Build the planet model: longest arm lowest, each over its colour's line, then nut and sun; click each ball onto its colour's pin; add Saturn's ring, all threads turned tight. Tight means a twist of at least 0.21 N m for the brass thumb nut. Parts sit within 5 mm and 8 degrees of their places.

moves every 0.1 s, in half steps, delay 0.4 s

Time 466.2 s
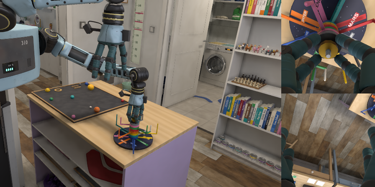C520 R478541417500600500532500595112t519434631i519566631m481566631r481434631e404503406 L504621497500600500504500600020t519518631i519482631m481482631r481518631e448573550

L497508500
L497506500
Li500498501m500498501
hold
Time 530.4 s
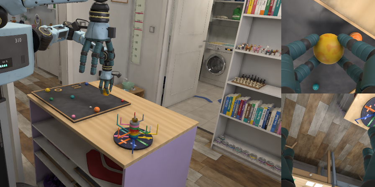C520 R467541428500600500532500595112t519434631i519566631m481566631r481434631e393504417 L463618571500600500475500403024t519520629i519480630m481482630r481520630e401541610

L561478364t499478491i501538477m501536479r501462477e599542407
L562478365i501538477m501535479r501462477e592526400
L561480366i501538477m501535479r501462477e586518389
L561480366i501538477m501535479r501462477e578514377
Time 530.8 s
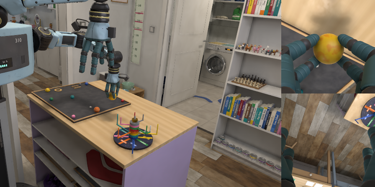C520 R467541428500600500532500595112t519434631i519566631m481566631r481434631e393504417 L473615550499600500475500403024t519521629i519480630m481482630r481520630e419552599

L561480364i501537477m501535479r501462477
L562482365i501537477m501535479r501462477
L557484373i501537477m501535479r501462476
L537488413i501537477m501535479r501462476
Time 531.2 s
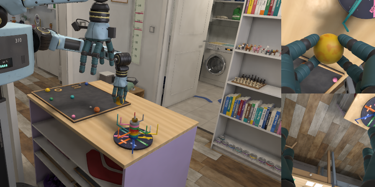C520 R467541428500600500532500595112t519434631i519566631m481566631r481434631e393504417 L487611522499600500475500403024t519521629i519480630m481482630r481520630e435557579

L516494457i501537477m501535479r501462476
Li501538477m501535479r501462476
Li501538477m501535479r501462476
Li501538477m501535479r501462476
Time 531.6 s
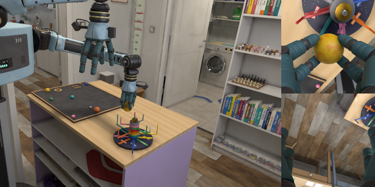C520 R467541428500600500532500595112t519434631i519566631m481566631r481434631e393503417 L496608502499600500475500403024t519521629i519480630m481482630r481520630e444556555

Li501538477m501535479r501462477
L497498500501500499500i501538477m501535479r501462477
Lt499479492i501537477m501535479r501462477
Li501537477m501535479r501462477
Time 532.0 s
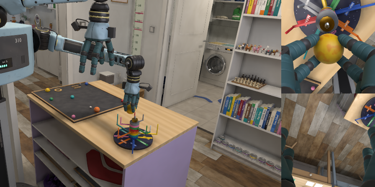C520 R467541428500600500532500595112t519434631i519566631m481566631r481434631e393503417 L497608499500600500475500403024t519521629i519480630m481482630r481520630e444556554

Li501537477m501535479r501462476
Li501537477m501535479r501462476
L499500501i501537478m501535480r501462477
Li501537478m501535480r501462477
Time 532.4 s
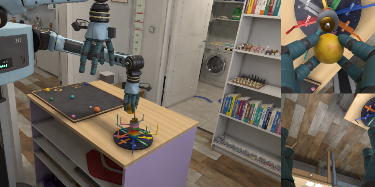C520 R467541428500600500532500595112t519434631i519566631m481566631r481434631e393503417 L497608499500600500475500403024t519521629i519480630m481482630r481520630e444556554

L497498503i501537478m502534480r501462477
Li502537478m502534480r501463477
Li502537478m502534480r502463477
Li502537478m502534480r502463477
Li502537478m502534480r502463477
